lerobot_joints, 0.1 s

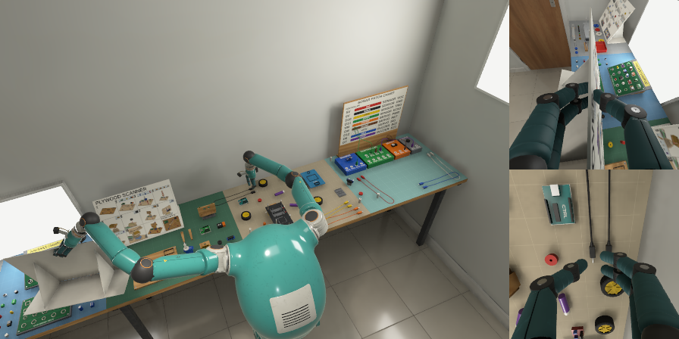R joints 106 35 -57 54 76 -97 38, 656 -104 889, 4 1 -100, 100 3 4, 18, tips 0 -18 145, 12 17 147, -12 17 147. L joints 80 135 -53 72 -103 73 -40, 288 850 1216, 15 77 -62, 98 -18 2, 0, tips 0 5 145, 12 -10 145, -12 -7 145. Torso joints 397. Base. Camera -780 256 2305, 73 -20 -66, -33 -94 -8
{"right_j1.pos": 105.9, "right_j2.pos": 34.6, "right_j3.pos": -57.0, "right_j4.pos": 53.9, "right_j5.pos": 76.3, "right_j6.pos": -97.5, "right_j7.pos": 38.1, "right_grip.pos": 14, "right_thumb_x.pos": 0.0, "right_thumb_y.pos": -18.3, "right_thumb_z.pos": 145.1, "right_index_x.pos": 11.5, "right_index_y.pos": 16.7, "right_index_z.pos": 146.6, "right_middle_x.pos": -11.5, "right_middle_y.pos": 17.2, "right_middle_z.pos": 146.6, "left_j1.pos": 80.3, "left_j2.pos": 134.6, "left_j3.pos": -53.4, "left_j4.pos": 71.9, "left_j5.pos": -102.7, "left_j6.pos": 73.1, "left_j7.pos": -39.6, "left_grip.pos": 0, "left_thumb_x.pos": 0.0, "left_thumb_y.pos": 5.2, "left_thumb_z.pos": 144.5, "left_index_x.pos": 11.5, "left_index_y.pos": -10.4, "left_index_z.pos": 145.1, "left_middle_x.pos": -11.5, "left_middle_y.pos": -6.5, "left_middle_z.pos": 145.2, "t1.pos": 397.1, "forward.pos": 0.0, "left.pos": 0.0, "turn_left.pos": 0.0}

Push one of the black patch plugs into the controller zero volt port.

{"right_j1.pos": 105.2, "right_j2.pos": 34.6, "right_j3.pos": -57.0, "right_j4.pos": 54.6, "right_j5.pos": 75.9, "right_j6.pos": -96.7, "right_j7.pos": 38.5, "right_grip.pos": 14, "right_thumb_x.pos": 0.0, "right_thumb_y.pos": -18.4, "right_thumb_z.pos": 145.1, "right_index_x.pos": 11.5, "right_index_y.pos": 15.9, "right_index_z.pos": 146.4, "right_middle_x.pos": -11.5, "right_middle_y.pos": 17.1, "right_middle_z.pos": 147.1, "left_j1.pos": 80.3, "left_j2.pos": 134.6, "left_j3.pos": -53.3, "left_j4.pos": 71.9, "left_j5.pos": -102.7, "left_j6.pos": 73.2, "left_j7.pos": -39.6, "left_grip.pos": 0, "left_thumb_x.pos": 0.0, "left_thumb_y.pos": -20.7, "left_thumb_z.pos": 127.6, "left_index_x.pos": 11.5, "left_index_y.pos": 11.5, "left_index_z.pos": 132.6, "left_middle_x.pos": -11.5, "left_middle_y.pos": 20.6, "left_middle_z.pos": 128.1, "t1.pos": 397.2, "forward.pos": 0.0, "left.pos": -0.2, "turn_left.pos": 0.0}
